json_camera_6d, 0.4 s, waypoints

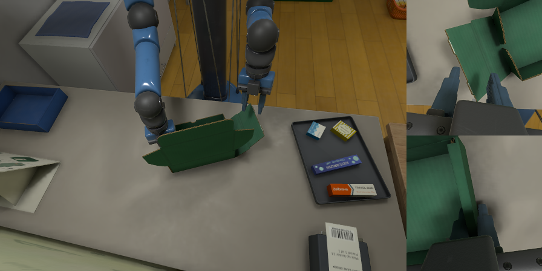R -128 46 779, 12 59 80, -97 23 -3, 14. L 158 -90 682, 6 70 71, -93 -22 29, 40. Base. Camera 719, -9 -48 -87
{"right": {"position": [-0.128, 0.046, 0.779], "rotation": [0.202, 0.770, -0.606, -0.972, 0.233, -0.029], "gripper": 0.014}, "left": {"position": [0.158, -0.090, 0.682], "rotation": [-0.365, 0.680, -0.635, -0.929, -0.225, 0.294], "gripper": 0.040}, "base": [0.000, 0.000, 0.000]}

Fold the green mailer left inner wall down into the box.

{"right": {"position": [-0.128, 0.048, 0.782], "rotation": [0.202, 0.770, -0.605, -0.972, 0.232, -0.029], "gripper": 0.010}, "left": {"position": [0.189, -0.091, 0.687], "rotation": [-0.083, 0.722, -0.687, -0.996, -0.037, 0.082], "gripper": 0.040}, "base": [0.000, 0.000, 0.000]}
